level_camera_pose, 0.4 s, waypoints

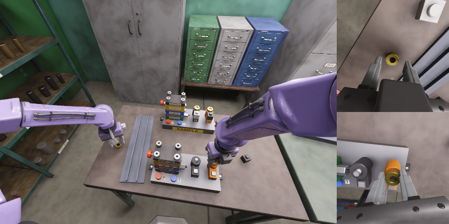R 187 553 232, 0 100 0, 99 0 15, 29. L -259 628 360, 0 100 -1, 94 0 35, 46. Base. Camera 669, 0 74 67, 100 0 0
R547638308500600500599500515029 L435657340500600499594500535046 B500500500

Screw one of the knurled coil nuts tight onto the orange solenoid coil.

R547639308501600500599499515040
